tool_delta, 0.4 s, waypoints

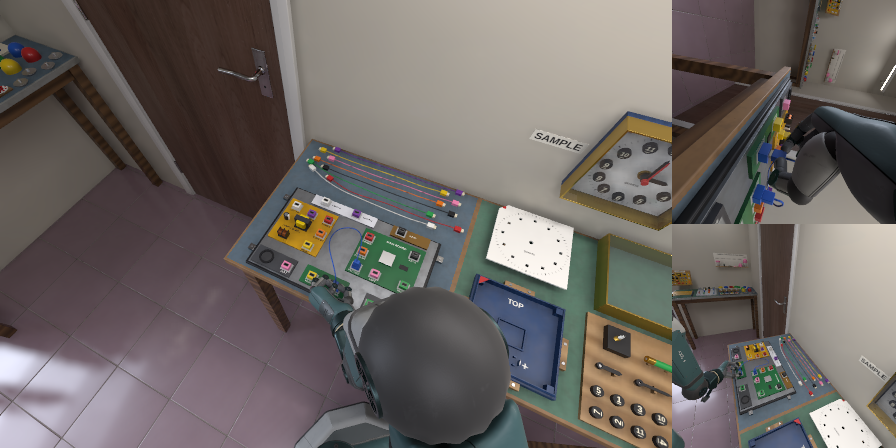R 1 709 280, 29 56 78, -91 -10 41, 3, tips 18 34 107, 18 58 109, 7 45 63. Base. Head 77 58. Camera 743, 0 85 53, 100 0 0

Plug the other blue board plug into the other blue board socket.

R507499506500501500497t504525482i506476482m500500501 B500500500 E499500
